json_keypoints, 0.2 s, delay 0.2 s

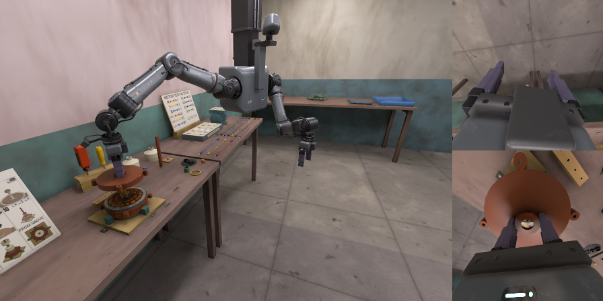R 71 -868 993, 0 0 -100, -95 32 0, 47. L 461 -44 867, 0 0 -100, 7 -100 0, 94. Base. Camera 895 -1093 1374, -65 65 -38, 72 70 -3
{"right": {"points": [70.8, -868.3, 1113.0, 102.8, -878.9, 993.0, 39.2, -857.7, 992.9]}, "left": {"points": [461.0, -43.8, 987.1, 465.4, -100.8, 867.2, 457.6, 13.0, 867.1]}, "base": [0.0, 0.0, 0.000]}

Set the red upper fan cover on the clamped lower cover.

{"right": {"points": [70.9, -868.9, 1077.4, 98.2, -877.9, 957.5, 44.1, -859.8, 957.3]}, "left": {"points": [461.0, -44.2, 987.1, 465.4, -101.1, 867.2, 457.6, 12.6, 867.1]}, "base": [0.0, 0.1, 0.000]}
